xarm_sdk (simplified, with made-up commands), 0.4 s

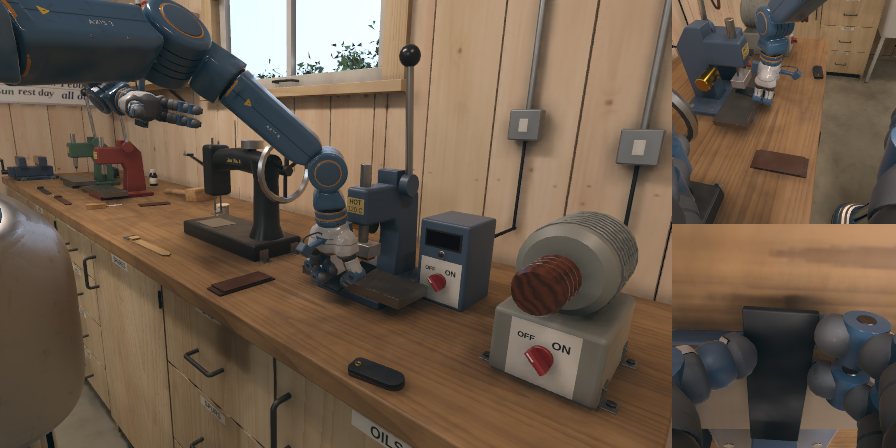R 595 -178 53, 17 3 -99, 0 100 3, 28, tips 0 -26 108, 15 25 110, -15 25 109. L 450 203 357, 21 -96 -20, -97 -22 3, 115, tips 0 72 116, 15 -71 117, -15 -71 117. Camera 46 -692 339, 71 67 -23, 69 -72 3
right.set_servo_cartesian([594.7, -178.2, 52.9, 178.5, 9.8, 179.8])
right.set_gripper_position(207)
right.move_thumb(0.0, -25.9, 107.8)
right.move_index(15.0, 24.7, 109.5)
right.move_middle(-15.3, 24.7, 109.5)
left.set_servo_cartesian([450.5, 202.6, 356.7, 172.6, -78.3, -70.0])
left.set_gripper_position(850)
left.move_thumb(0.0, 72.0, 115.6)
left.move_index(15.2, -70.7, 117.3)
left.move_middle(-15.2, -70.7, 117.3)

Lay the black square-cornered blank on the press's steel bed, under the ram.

right.set_servo_cartesian([596.1, -178.6, 51.8, 178.5, 9.9, 179.8])
right.set_gripper_position(240)
right.move_thumb(0.0, -28.4, 107.8)
right.move_index(15.0, 27.2, 109.6)
right.move_middle(-15.3, 27.2, 109.6)
left.set_servo_cartesian([450.3, 202.6, 356.8, 172.7, -78.3, -70.1])
